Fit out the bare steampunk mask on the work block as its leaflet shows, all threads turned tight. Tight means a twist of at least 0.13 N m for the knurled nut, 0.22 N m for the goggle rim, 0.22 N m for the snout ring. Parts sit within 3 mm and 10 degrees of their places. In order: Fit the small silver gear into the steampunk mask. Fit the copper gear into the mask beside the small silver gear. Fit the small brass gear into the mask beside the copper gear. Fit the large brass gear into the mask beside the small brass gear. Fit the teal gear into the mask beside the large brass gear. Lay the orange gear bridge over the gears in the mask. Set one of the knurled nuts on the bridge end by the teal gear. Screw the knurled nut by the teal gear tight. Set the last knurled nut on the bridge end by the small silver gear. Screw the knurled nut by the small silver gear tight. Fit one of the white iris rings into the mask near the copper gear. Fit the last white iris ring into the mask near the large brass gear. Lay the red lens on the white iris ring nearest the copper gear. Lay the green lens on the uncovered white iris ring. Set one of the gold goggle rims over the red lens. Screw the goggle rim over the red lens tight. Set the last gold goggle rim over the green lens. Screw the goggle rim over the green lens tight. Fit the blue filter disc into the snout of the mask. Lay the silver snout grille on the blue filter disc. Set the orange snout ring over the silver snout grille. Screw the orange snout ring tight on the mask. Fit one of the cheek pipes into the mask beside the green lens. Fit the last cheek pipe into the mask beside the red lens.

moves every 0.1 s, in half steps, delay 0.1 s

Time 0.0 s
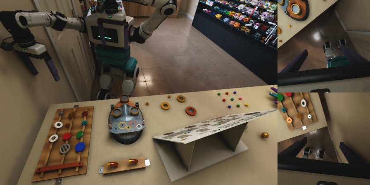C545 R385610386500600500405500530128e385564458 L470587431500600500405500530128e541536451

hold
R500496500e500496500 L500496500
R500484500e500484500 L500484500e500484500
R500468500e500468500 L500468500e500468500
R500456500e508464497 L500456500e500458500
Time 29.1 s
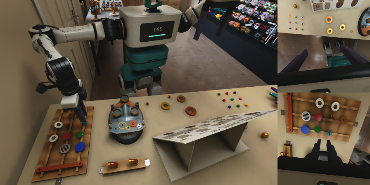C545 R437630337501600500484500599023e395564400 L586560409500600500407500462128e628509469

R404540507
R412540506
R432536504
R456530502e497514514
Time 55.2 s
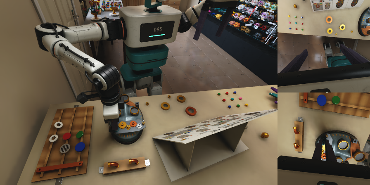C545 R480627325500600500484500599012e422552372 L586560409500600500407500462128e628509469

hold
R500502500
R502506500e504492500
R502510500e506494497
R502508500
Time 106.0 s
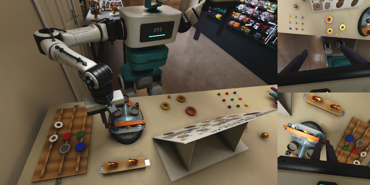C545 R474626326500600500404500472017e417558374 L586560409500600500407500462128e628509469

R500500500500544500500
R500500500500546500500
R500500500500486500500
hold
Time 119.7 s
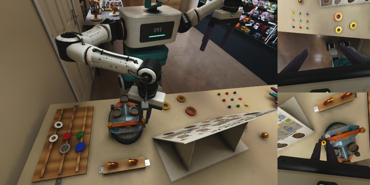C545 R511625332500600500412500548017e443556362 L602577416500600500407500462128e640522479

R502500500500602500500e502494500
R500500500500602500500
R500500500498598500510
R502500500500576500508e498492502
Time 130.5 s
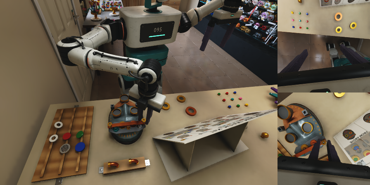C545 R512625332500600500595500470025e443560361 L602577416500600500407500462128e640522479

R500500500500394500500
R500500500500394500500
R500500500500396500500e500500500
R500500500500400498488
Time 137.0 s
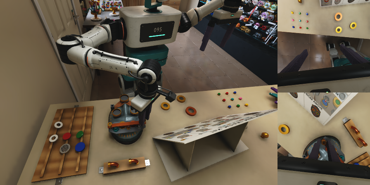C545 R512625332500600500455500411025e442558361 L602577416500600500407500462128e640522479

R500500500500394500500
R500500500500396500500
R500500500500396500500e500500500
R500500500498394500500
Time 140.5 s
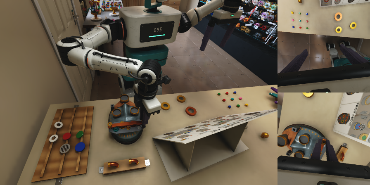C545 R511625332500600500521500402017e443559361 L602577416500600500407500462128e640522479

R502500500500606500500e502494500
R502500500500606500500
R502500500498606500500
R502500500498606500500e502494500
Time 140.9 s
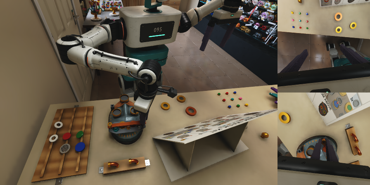C545 R511625332500600500443500418017e443558361 L602577416500600500407500462128e640522479

R502500498500606500500
R502500498500606498500
R502500498500606498500e496492502
R502500498500606500500
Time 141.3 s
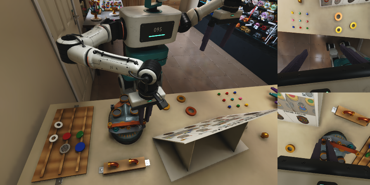C545 R511625332500600500401500485017e443557362 L602577416500600500407500462128e640522479

R502500498500606500500
R500500498498606500500
R500500498498606500500
R500500498500606500500e496492502
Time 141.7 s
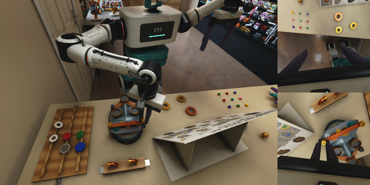C545 R512625332500600500421500562017e443557362 L602577416500600500407500462128e640522479

R500500498500606500500
R500500498498600500510
R500500500498578500508
R500500500500552500500e498492502
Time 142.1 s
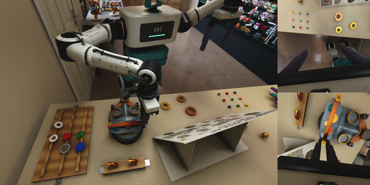C545 R512625332500600500486500599017e442556362 L602577416500600500407500462128e640522479

R500500500500526500500
hold
hold
hold
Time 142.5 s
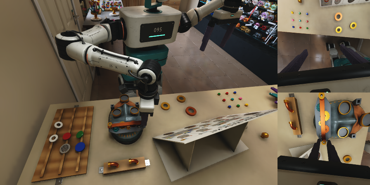C545 R512625332500600500503500600025e443555362 L602577416500600500407500462128e640522479

hold
hold
R500500500500474500500
R500500500500446500500
R500500500500422500500
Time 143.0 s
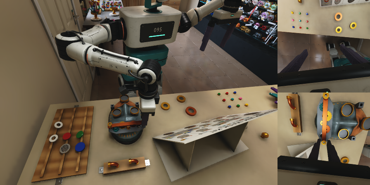C545 R512625332500600500483500599025e443555362 L602577416500600500407500462128e640522479

R500500500500404500500
R500502500500396500500e500502500
R500500500500394500500
R500498500500394500500
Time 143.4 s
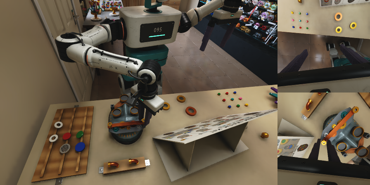C545 R512625332500600500419500559025e442556362 L602577416500600500407500462128e640522479

R500500500500394500500e500500500
R500502500500394500500
R500500500500394500500
R500500500500394502500
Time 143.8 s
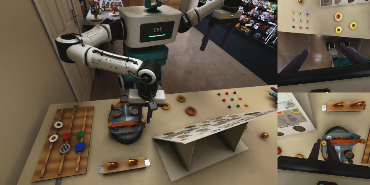C545 R512625332501600500402501481025e442557362 L602577416500600500407500462128e640522479

R500500498500394502500e500504500
R500500500500394500500
R500500500500396500500e500500500
R500500500500394500500
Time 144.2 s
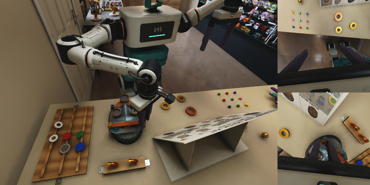C545 R512626332500600500446500416025e443558361 L602577416500600500407500462128e640522479

R500500500500394500500
R500502500500394500500e500502500
R500500500500394500500
R500498500500394500500
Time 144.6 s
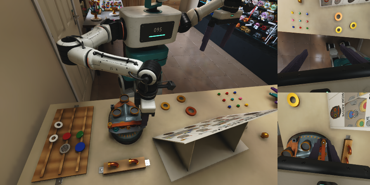C545 R512625332500600500525500403025e443559361 L602577416500600500407500462128e640522479

R500500500500394500500e500500500
R500500500500394500500
R500500500500394500500
R500502500500396500500
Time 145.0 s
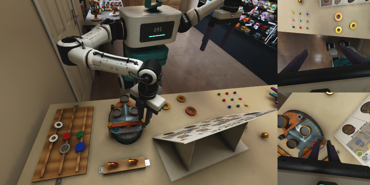C545 R512625332499600500588501452025e443560361 L602577416500600500407500462128e640522479

R500500500500396498500e498502500
R500500500500394498500
R500500500500394500500
R498500500500394500500e500498500
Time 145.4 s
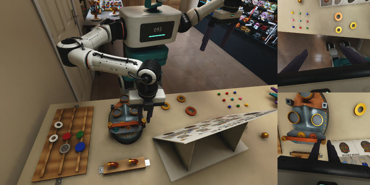C545 R512626332500600500595500530025e443561361 L602577416500600500407500462128e640522479

R500500500500398500484
R500500500500422500500
R500500500500450500500
R500498500500476500500
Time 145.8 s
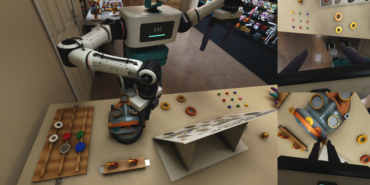C545 R512626332500600500562500579022e442561361 L602577416500600500407500462128e640522479

R500500500
hold
R500500500500500500500
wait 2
R500500500500526500500
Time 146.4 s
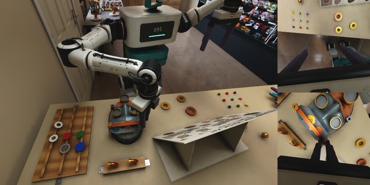C545 R511625332500600500559500581017e443561361 L602577416500600500407500462128e640522479

R500500500500554500500
R500500500500578500500e500496500
R500500500500596500500
R500500500500604500500e502494500
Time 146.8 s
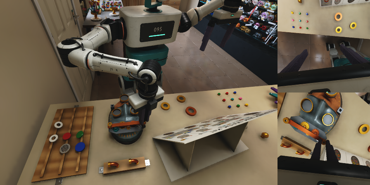C545 R511626332500600500593500536017e442561361 L602577416500600500407500462128e640522479

R500500500500606500500
R500500500500606500500
R500500500500606500500e502492500
R500500500500606500500
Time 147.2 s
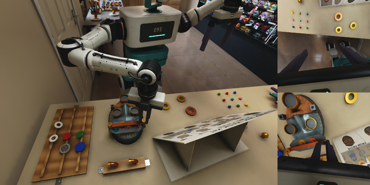C545 R511626332500600500590500457017e442560361 L602577416500600500407500462128e640522479

R502500500500606500500
R502500500500606500500
R502500500500606500500e502494500
R502500500500606500500
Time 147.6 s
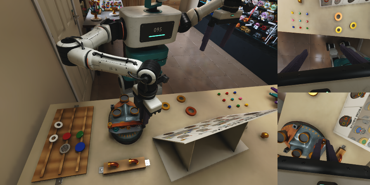C545 R511626332500600500530500405017e442559361 L602577416500600500407500462128e640522479

R502500500500606500500
R502500500500606500500e502494500
R502500500500602500500
R502500500500580500500
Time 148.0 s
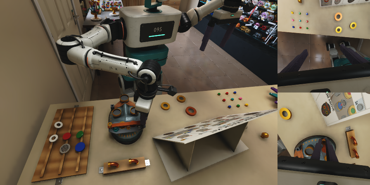C545 R511626332500600500453500412017e442558361 L602577416500600500407500462128e640522479

R502498500500556500500
R502498500500546500500
R502498500500546500500
R500498500500546500500e502496500
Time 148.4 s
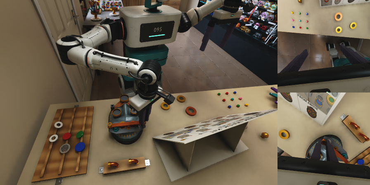C545 R511626332500600500422500437017e443559361 L602577416500600500407500462128e640522479

R500498500500544500500
R500498500500534500500
R500500500500522500500
R500500500500516500500
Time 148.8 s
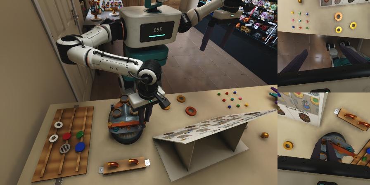C545 R512626332500600500409500459018e443558361 L602577416500600500407500462128e640522479

R500500500500516500500
R500500502500516500500
R500500502500516500500
R500500502500528500500e498490502
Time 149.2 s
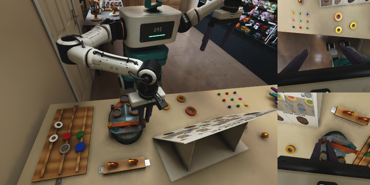C545 R511626332500600500405500470018e443558361 L602577416500600500407500462128e640522479

R500500500500540500500
R502500500500544500500
R500500500500546500500
R500500500500546498500
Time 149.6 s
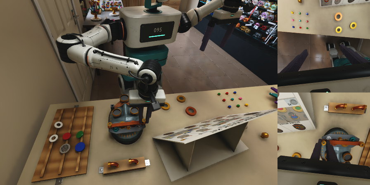C545 R511626332500600500400500503018e443557362 L602577416500600500407500462128e640522479

R500500500500544498500
R502500500500544500500
R502500500500544500500
R502500500500534500500
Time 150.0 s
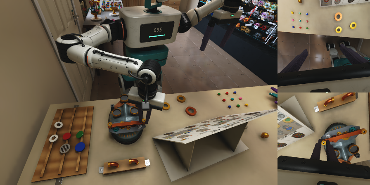C545 R511626332500600500406500535018e443557362 L602577416500600500407500462128e640522479

R500500500500522500500
R500500500500516500500
R502500500500514500500e502494500
R502500500500516500500
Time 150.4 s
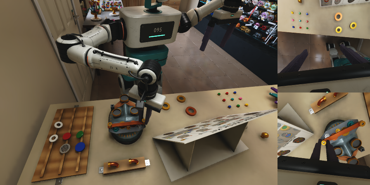C545 R511626332500600500412500548018e443557362 L602577416500600500407500462128e640522479

R502500500500518498500
R502500500500528498500
R500500500500536500500
R500500500500524500500
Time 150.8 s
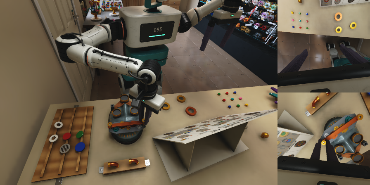C545 R512626332500600500424500565018e443557362 L602577416500600500407500462128e640522479

R500500498500508500500
hold
hold
R500500500500524500500
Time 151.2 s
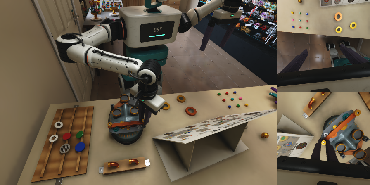C545 R512626332500600500427500568018e443557362 L602577416500600500407500462128e640522480

R500500500500548500500e498490502
R500500500500550500500
R500500500500546500500
R500500498500544500500
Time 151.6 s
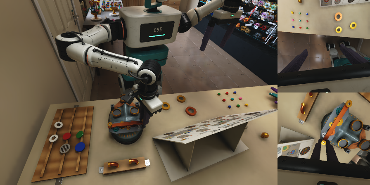C545 R512626332500600500455500589018e443555362 L602577416500600500407500462128e640522479

R500500498500540500500
R500500500500530500500
R502500500498520500500
R502500500498514500500
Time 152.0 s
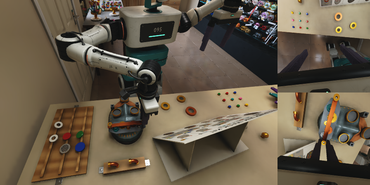C545 R512626332500600500477500597018e443556362 L602577416500600500407500462128e640522479

R500500500500514500500
R500500500500514500500
R500500500500516500500
R500500500500526500500
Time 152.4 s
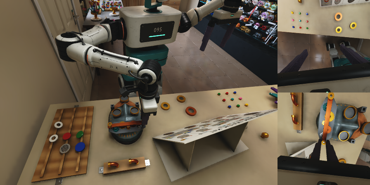C545 R512626332500600500488500599018e443555362 L602577416500600500407500462128e640522479

R500500500500532500500
R500500500500522500500
hold
hold
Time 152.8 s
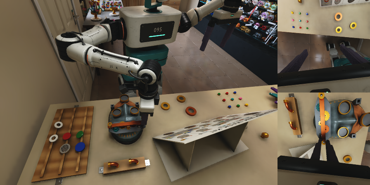C545 R512626332500600500504500600017e443556362 L602577416500600500407500462128e640522479

R500500500500500500510
R500500500500500500508
hold
hold
R500500500500496500500
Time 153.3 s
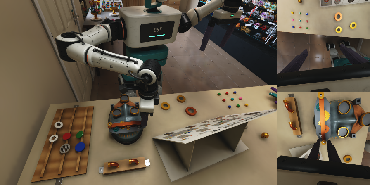C545 R512626332500600500504500600027e443556362 L602577416500600500407500462128e640522479

R500500500500474500500
R500500500500448500500e502496500
R500500500500422500500
R500498500500404500500
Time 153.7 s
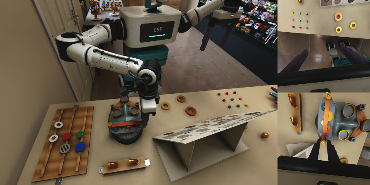C545 R512626332500600500476500597025e443555362 L602577416500600500407500462128e640522479

R498500500500396500500
R500500500500394500500e500500500
R500500500500394500500
R500500500500396500500
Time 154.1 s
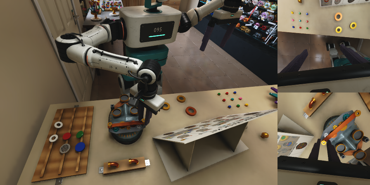C545 R512626332500600500414500551025e442556362 L602577416500600500407500462128e640522479

R500500500500396500500
R500500500500394500500e500500500
R500500498500394500500
R500500498500394500500
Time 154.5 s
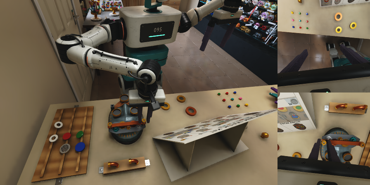C545 R512625332500600500404500473025e442558362 L602577416500600500407500462128e640522479

R500500500500394502500
R500500500500398502484e502500500
R500500502500422500500
R500500500500450500500
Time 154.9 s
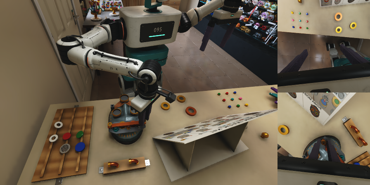C545 R512625332500600500450500413025e443558361 L602577416500600500407500462128e640522479

R500500500500476500500
hold
hold
R500500500500500500500
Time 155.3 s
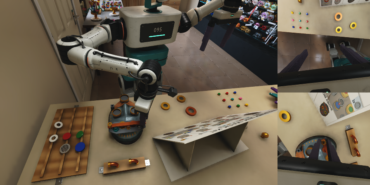C545 R512625332500600500465500406018e443559361 L602577416500600500407500462128e640522479

hold
hold
R500500500500526500500
R500500500500550500500
R500500500500552500500
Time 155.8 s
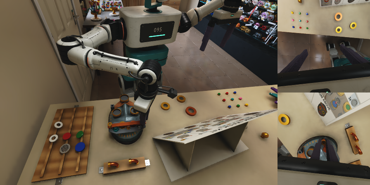C545 R512625332500600500448500414018e443559361 L602577416500600500407500462128e640522479

R500500500500544500500e502494500
R500500500500530500500
R500500500500520500500
R500500500500514500500
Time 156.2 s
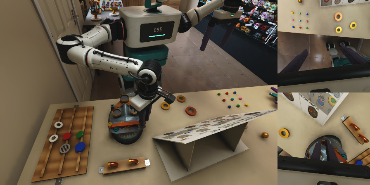C545 R512625332500600500428500430017e443558361 L602577416500600500407500462128e640522479

R500500500500514500500
R500500500500514500500
R500500500500516500500
R500500500500526500500
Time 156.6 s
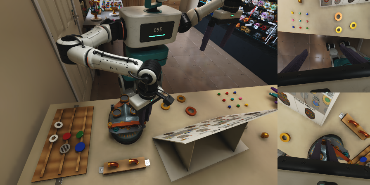C545 R512625332500600500421500439017e443558361 L602577416500600500407500462128e640522479

R500500500500536500500
R500500502500532500500
R500500502500520500500
R500500500500516500500
